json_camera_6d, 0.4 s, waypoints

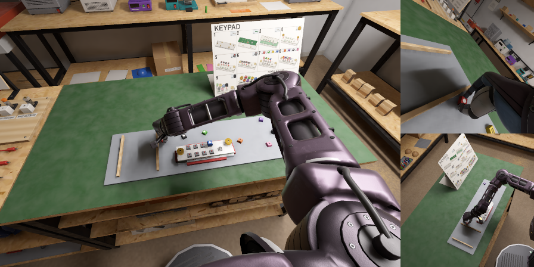R -142 19 664, -3 59 81, -63 -64 44, 4, tips 13 27 104, 13 52 105, 5 37 60, -8 34 53, -18 33 48. Base. Head -24 52. Camera 558, 0 -62 -78
{"arm": {"position": [-0.142, 0.019, 0.664], "rotation": [-0.772, 0.497, -0.395, -0.634, -0.636, 0.439], "gripper": 0.004, "thumb": [0.013, 0.027, 0.104], "index": [0.013, 0.052, 0.105], "middle": [0.005, 0.037, 0.060], "ring": [-0.008, 0.034, 0.053], "little": [-0.018, 0.033, 0.048]}, "base": [0.000, 0.000, 0.000], "head": [-0.412, 0.900]}

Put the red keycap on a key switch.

{"arm": {"position": [-0.093, 0.016, 0.623], "rotation": [-0.933, 0.285, -0.221, -0.360, -0.760, 0.541], "gripper": 0.000, "thumb": [0.014, 0.036, 0.103], "index": [0.014, 0.044, 0.103], "middle": [0.005, 0.037, 0.056], "ring": [-0.008, 0.034, 0.052], "little": [-0.018, 0.033, 0.046]}, "base": [0.000, 0.000, 0.000], "head": [-0.410, 0.901]}
